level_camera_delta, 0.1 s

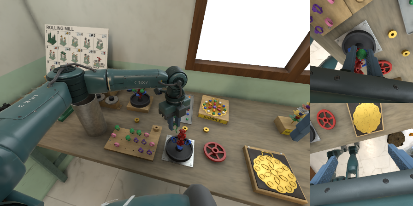R 382 260 169, 0 100 0, 96 0 -27, 110. L 78 430 353, 6 99 -10, 86 0 51, 22. Base. Head 16 41. Camera 546, 0 66 75, 100 0 0

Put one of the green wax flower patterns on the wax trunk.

R500500500 L504508494499499500499
